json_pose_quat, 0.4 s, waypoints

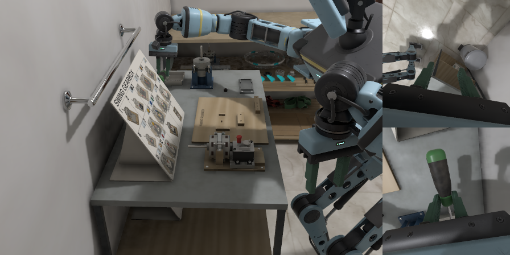R 546 -610 109, 10 7 -99, 93 -36 7, 25. L 434 346 232, -1 0 -100, 100 0 -1, 52. Base. Camera 841 848 721, -23 -83 -51, -96 29 -3
{"right": {"position": [0.546, -0.610, 0.109], "rotation": [0.001, 0.821, 0.567, 0.060], "gripper": 0.025}, "left": {"position": [0.434, 0.346, 0.232], "rotation": [0.007, -0.707, -0.707, 0.003], "gripper": 0.052}, "base": [0.000, 0.000, 0.000]}

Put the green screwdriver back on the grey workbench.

{"right": {"position": [0.574, -0.628, 0.040], "rotation": [0.004, 0.821, 0.568, 0.061], "gripper": 0.000}}
